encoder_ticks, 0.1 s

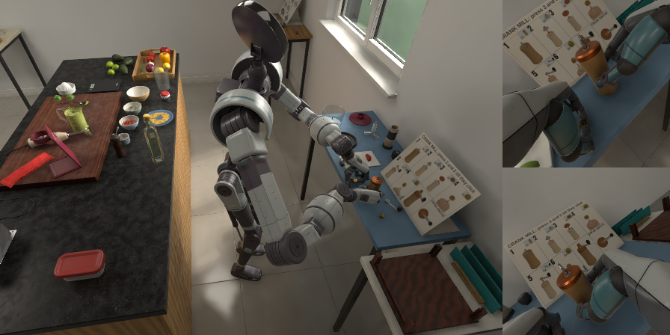R joints 47 46 -74 112 -17 -41 149, 644 -15 911, 37 80 -47, 91 -42 -1, 29, tips 22 24 153, 22 89 154, 9 56 79. L joints 40 37 -56 118 12 -83 63, 576 86 858, 0 0 -100, -100 -4 0, 6, tips 24 -38 133, 27 -74 135, 9 -54 85. Torso joints 553. Base. Camera 217 -1126 2036, -12 71 -69, 99 17 0
2587,2571,1206,3326,1856,1586,3738,29,22,24,153,22,89,154,9,56,79,2499,2471,1409,3387,2189,1100,2764,6,24,-38,133,27,-74,135,9,-54,85,553,0,0,2048

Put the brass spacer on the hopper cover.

2587,2571,1206,3326,1856,1586,3738,14,24,48,147,26,65,149,9,56,79,2516,2470,1421,3403,2212,1075,2750,3,24,-40,132,27,-72,134,9,-54,82,554,0,0,2048
